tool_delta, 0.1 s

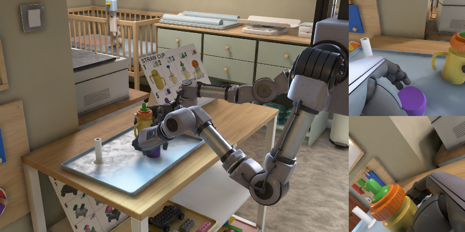R -108 569 1327, -37 28 -89, -92 0 38, 51, tips 15 15 124, 24 80 126, 5 80 125, -14 80 121, -34 75 110. L -72 593 1175, 6 82 57, 99 0 -11, 69, tips 15 -5 125, 24 -89 125, 5 -89 126, -11 -40 66, -27 -38 59. Base. Camera 631, 0 38 93, 100 -1 0

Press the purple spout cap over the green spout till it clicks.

R500500500500500500485t504541487i499481497m500485496r499495500l500500500 L500500500500500500499t500500500i500502500m500501500r500500499l500500500 B500500500
